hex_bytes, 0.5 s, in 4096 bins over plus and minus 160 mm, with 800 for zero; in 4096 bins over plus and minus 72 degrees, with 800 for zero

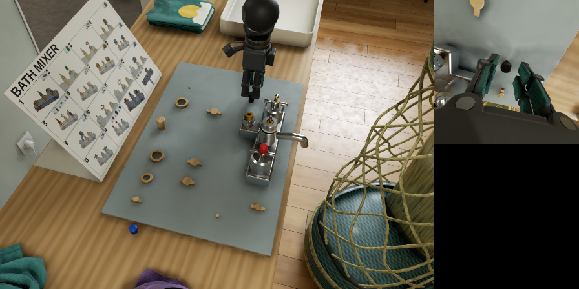R 103 727 801, 0 100 0, 26 0 97, 40. Camera 797, 0 78 63, 100 0 0

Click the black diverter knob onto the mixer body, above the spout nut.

7FB7FF935800800800A56
